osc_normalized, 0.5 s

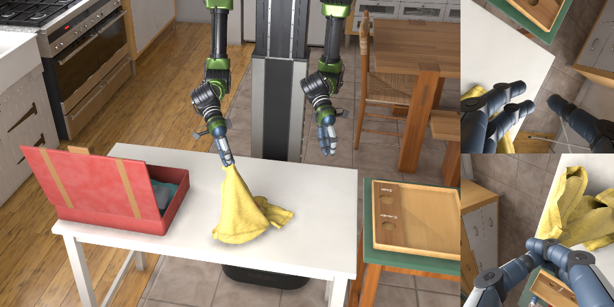R 674 -51 323, 33 39 -86, -82 -33 -47, 0, tips 0 3 142, 12 -4 144, -12 8 146. L 535 262 317, 40 24 -88, 80 37 47, 19, tips 0 20 143, 12 -21 149, -12 -10 147. Base. Camera 1936 265 1232, -80 -20 -56, -23 97 -1

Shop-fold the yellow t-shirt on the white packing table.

[0.000, 0.000, 0.000, 0.000, 0.000, 0.000, 1.00, 0.000, 0.000, 0.000, 0.000, 0.000, 0.000, 0.000, 0.000, 0.000, -0.270, -0.209, -0.197, -0.351, -0.145, 0.162, 0.05, 0.000, -0.007, 0.007, 0.000, -0.025, -0.012, 0.000, -0.025, -0.009, 0.000, 0.000, 0.000]
